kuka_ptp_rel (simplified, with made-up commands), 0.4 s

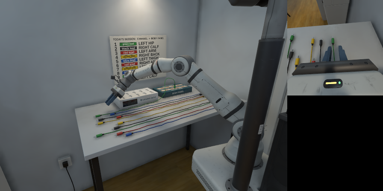R joints -39 45 65 54 57 90, 541 591 77, -17 74 -65, 97 23 1, 23. Torso joints 270. Base. Camera -399 573 427, 92 -22 -32, -24 -97 -4

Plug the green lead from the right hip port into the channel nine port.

PTP_REL {A1 -1.16, A2 2.06, A3 -0.81, A4 1.10, A5 -1.75, A6 0.11}
